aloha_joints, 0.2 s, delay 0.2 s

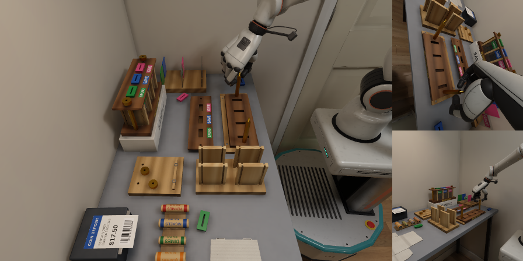R joints 22 -3 117 12 55 -102, 527 -120 105, 3 -29 -96, 69 70 -19, 12, tips 25 43 155, 25 90 157, 9 62 105, -14 57 94, -30 55 84. Torso joints 377. Base. Camera 610 645 620, 9 -67 -73, -100 -9 -3
[0.378, -0.044, 2.049, 0.215, 0.965, -1.786, 0.09, 0.025, 0.043, 0.155, 0.025, 0.090, 0.157, 0.009, 0.062, 0.105, -0.014, 0.057, 0.094, -0.030, 0.055, 0.084, 0.377, 0.000, 0.000, 0.000]

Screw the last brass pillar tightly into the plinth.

[0.429, 0.072, 1.923, 0.191, 1.295, -2.410, 0.08, 0.025, 0.043, 0.154, 0.025, 0.091, 0.157, 0.009, 0.062, 0.105, -0.014, 0.058, 0.094, -0.030, 0.055, 0.084, 0.377, 0.000, 0.000, 0.000]
